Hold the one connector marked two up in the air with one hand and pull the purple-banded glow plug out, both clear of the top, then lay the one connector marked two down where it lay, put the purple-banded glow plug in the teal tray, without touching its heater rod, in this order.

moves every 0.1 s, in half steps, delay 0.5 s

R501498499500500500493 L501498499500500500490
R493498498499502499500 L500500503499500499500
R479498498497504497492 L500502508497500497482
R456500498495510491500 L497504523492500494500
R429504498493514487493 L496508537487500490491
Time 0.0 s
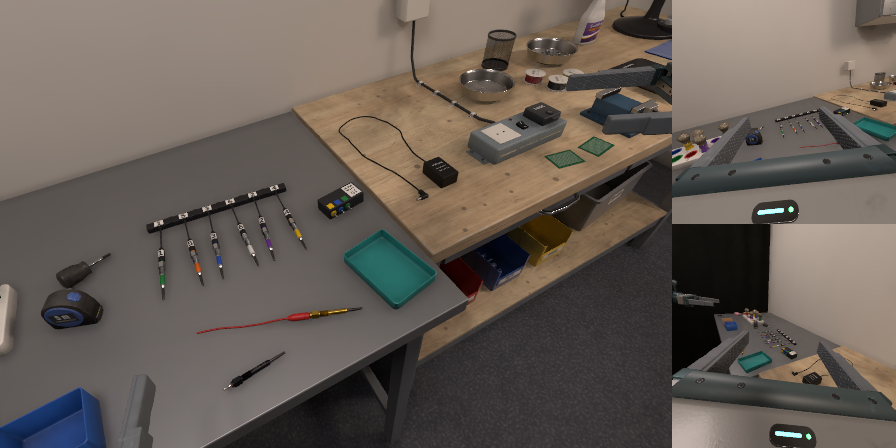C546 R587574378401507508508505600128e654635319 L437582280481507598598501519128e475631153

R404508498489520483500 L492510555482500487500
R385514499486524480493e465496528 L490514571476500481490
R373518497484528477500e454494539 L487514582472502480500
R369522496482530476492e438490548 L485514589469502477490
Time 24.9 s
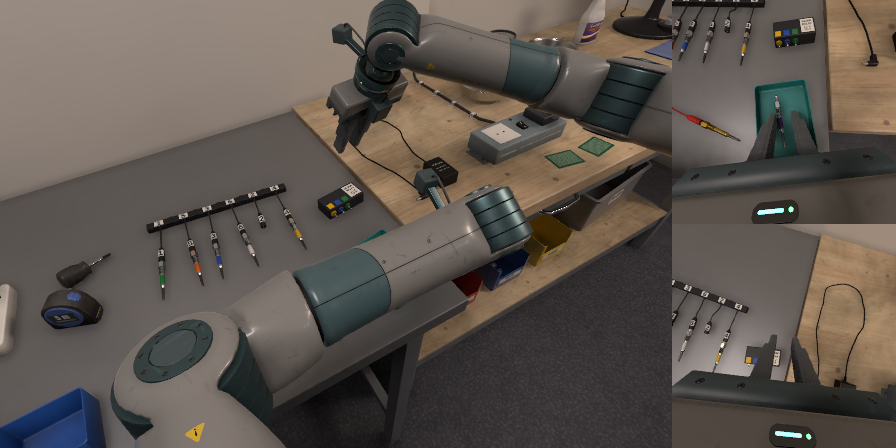C546 R499611412474589537582500558027e598571372 L516637354465583543578500562027e469578278

L523402467500500500500e498390516
L519426471e503406511
L512456480e504438507
Le503466503
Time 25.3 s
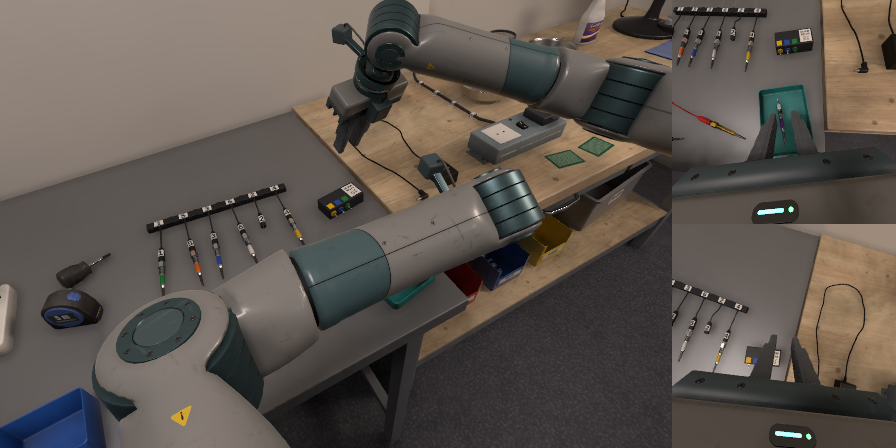C546 R499611412474589537582500558027e598571372 L517628353465583543578500562027e468570280

Re496506498
hold
hold
hold
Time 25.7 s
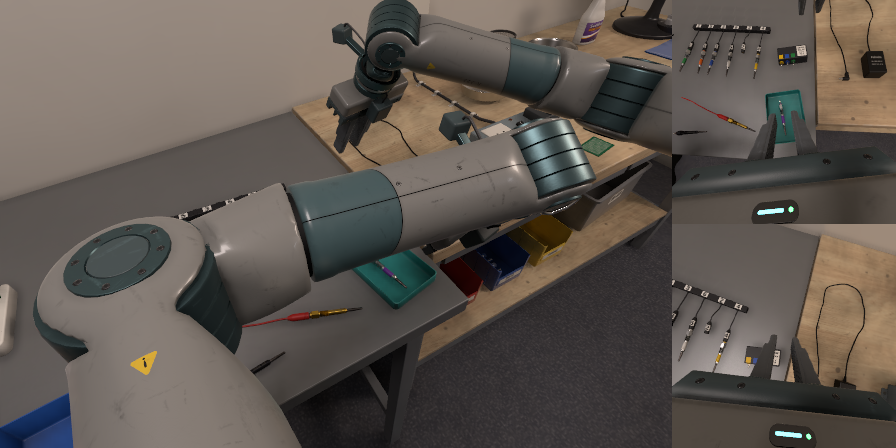C546 R499611412474589537582500558027e598571372 L520613349465583544578500562027e467553283

hold
hold
hold
hold
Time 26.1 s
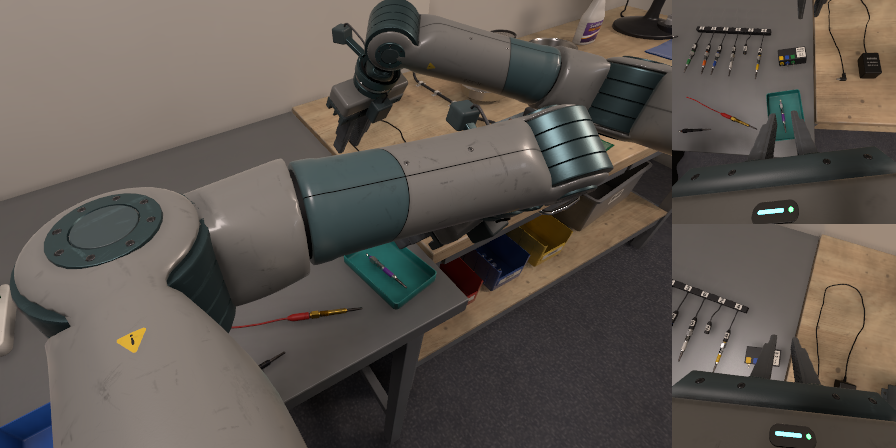C546 R499611412474589537582500558027e598571372 L521609347466583543578500562027e467549283

hold
hold
hold
hold
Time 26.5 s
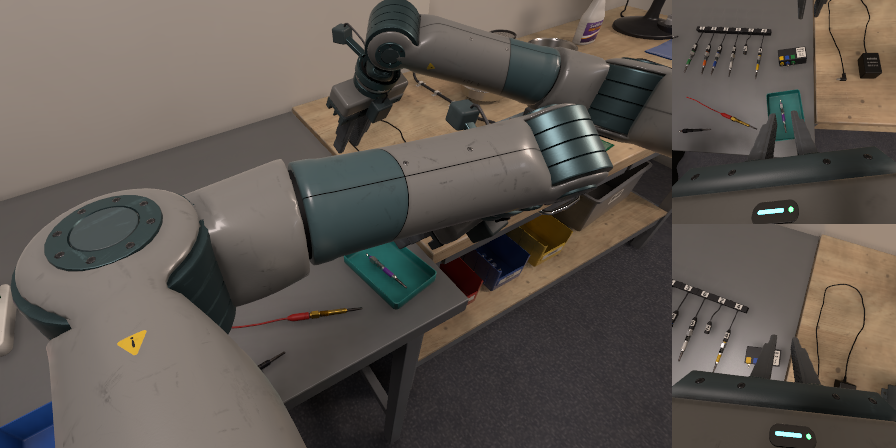C546 R499611412474589537582500558027e598571372 L521609347465583543578500562027e467549283

hold
hold
hold
hold
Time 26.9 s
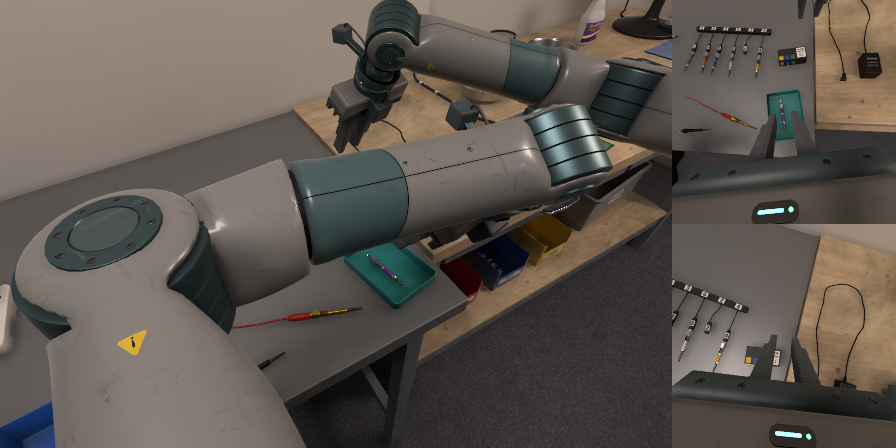C546 R499611412474589537582500558027e598571372 L521609347466583543578500562027e467549283

done
